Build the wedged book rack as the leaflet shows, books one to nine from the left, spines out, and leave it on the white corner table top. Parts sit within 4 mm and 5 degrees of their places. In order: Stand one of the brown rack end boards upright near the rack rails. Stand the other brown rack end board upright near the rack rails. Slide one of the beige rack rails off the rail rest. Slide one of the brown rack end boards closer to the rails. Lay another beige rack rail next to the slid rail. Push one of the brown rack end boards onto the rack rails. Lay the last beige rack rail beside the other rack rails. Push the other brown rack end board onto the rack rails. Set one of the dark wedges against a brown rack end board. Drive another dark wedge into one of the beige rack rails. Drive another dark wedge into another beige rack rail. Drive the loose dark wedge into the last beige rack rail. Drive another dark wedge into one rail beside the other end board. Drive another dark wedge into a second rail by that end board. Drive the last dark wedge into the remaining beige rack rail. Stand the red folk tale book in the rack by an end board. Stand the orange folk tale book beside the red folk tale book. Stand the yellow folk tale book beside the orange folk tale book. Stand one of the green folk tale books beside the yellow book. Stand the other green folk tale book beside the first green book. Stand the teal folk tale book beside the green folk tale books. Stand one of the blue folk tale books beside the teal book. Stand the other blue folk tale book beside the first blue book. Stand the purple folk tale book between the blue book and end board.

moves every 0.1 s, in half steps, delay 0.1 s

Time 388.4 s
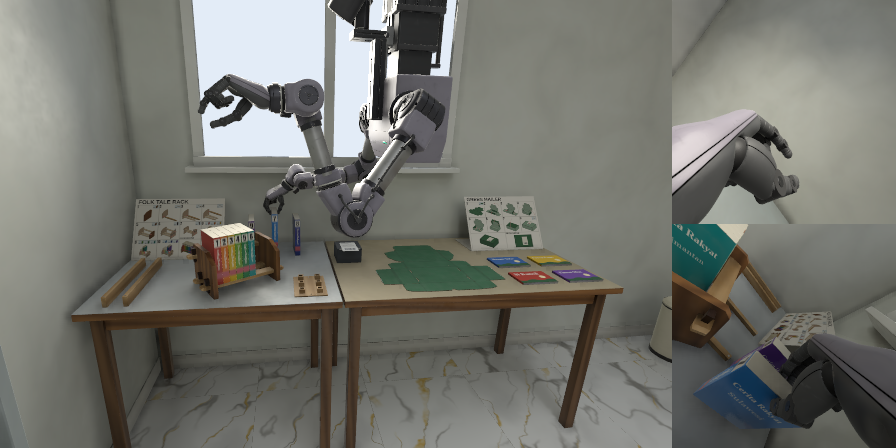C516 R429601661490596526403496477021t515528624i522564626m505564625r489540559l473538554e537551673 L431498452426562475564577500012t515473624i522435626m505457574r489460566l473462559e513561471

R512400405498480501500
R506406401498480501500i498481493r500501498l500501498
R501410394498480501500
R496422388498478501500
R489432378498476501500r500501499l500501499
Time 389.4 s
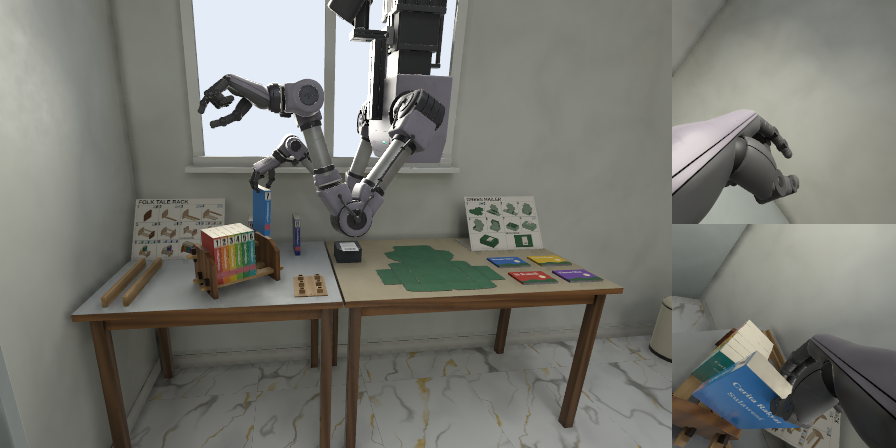C516 R424570601477596517420492440021t515528624i522564626m505564625r488543555l472540551e514576606 L431498452426562474564577500012t515473624i522435626m505457574r489460566l473462559e513561472

R491570469495492504500
R502584505496498506500
R507590515494500507500
R505578511494500507500
R504564509496500506500
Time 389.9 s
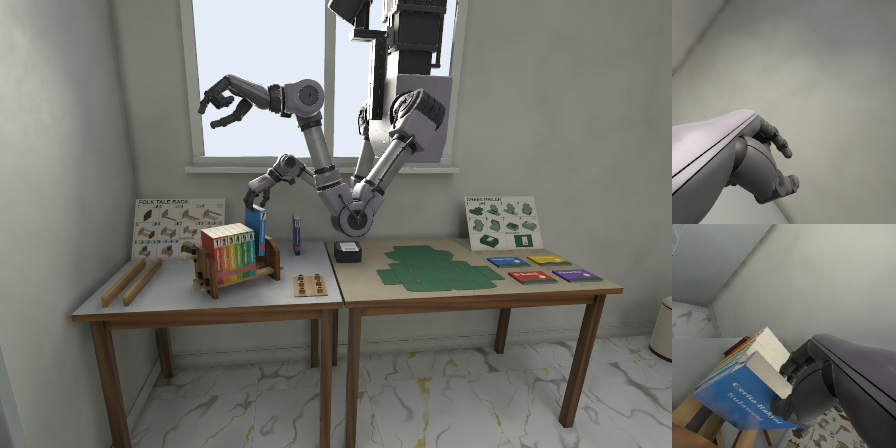C516 R422590596472595512424486436021t515528624i522564626m505564625r488543555l472540551e527579608 L431498452426562475564577500012t515473624i522435625m505457574r489460566l473462559e513561472

R503542507
R502516504
hold
R500498500498500501500
R500498500
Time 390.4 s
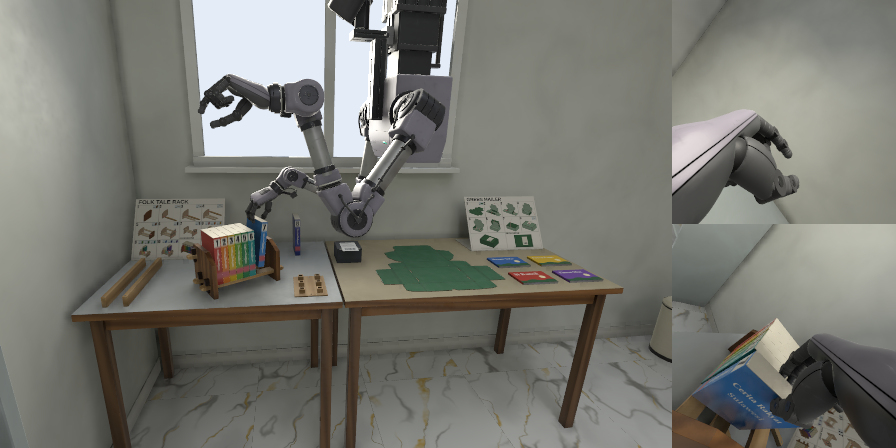C516 R422598597470595511424484437021t515528624i522564626m505564625r488543555l472540551e530579610 L431498452426562475564577500012t515473624i522435626m505457574r489460566l473462559e513561472

hold
hold
hold
hold
R498496501
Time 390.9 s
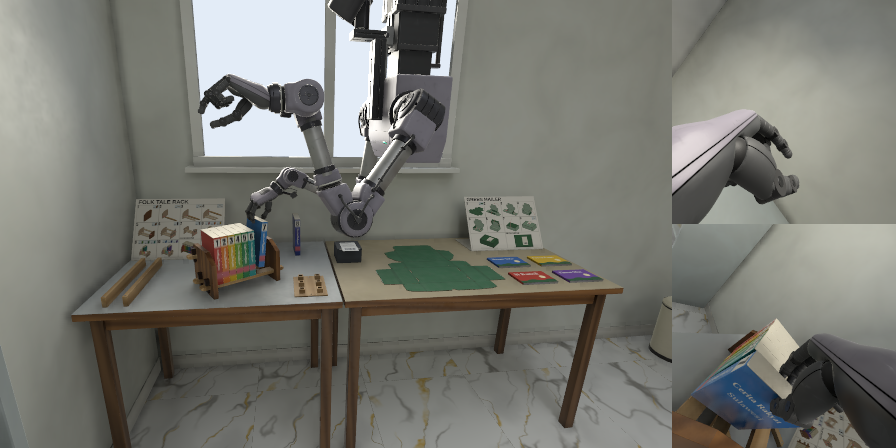C516 R422598597470595511424484437021t515528624i522564626m505564625r488543555l472540551e530579610 L431498452426562475564577500012t515473624i522435625m505457574r489460566l473462559e513561472

hold
hold
hold
R496508500498502501500
R490518498496502502500
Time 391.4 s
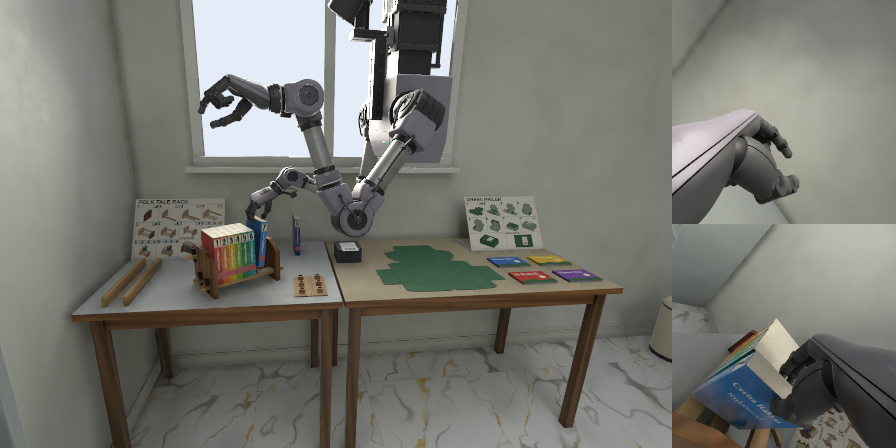C516 R422599597470595511424483437021t515528624i522564626m505564625r488543555l472540551e530579610 L431498452426562475564577500012t515473624i522435626m505457574r489460566l473462559e513561472

R492520497
R495514498
R497514499498500501500t505532487
R498512501
R501510502
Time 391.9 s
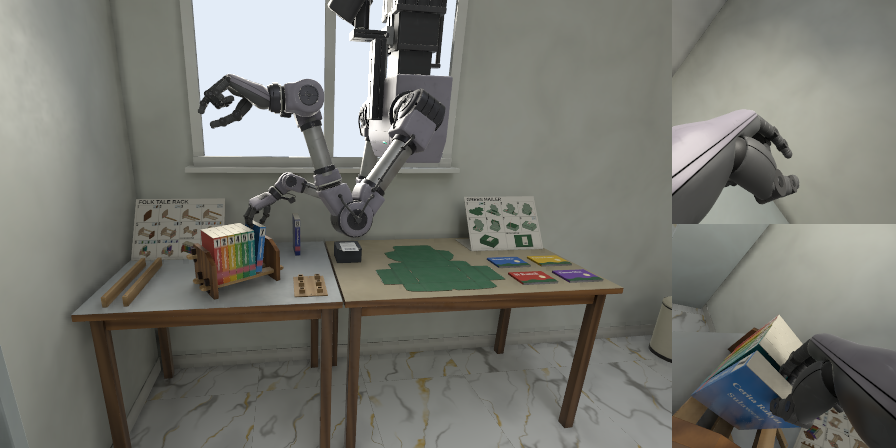C516 R421604597470595509424482438021t515528624i522564626m505564625r488543555l472540551e530579611 L431498452426562475564577500012t515473624i522435626m505457574r489460566l473462559e513561472

R500508500
R500504500
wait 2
R500502500t503517495i499490497m500492497
Rt501500500i500499500m500499500
Rt500499500i500501500m500501500
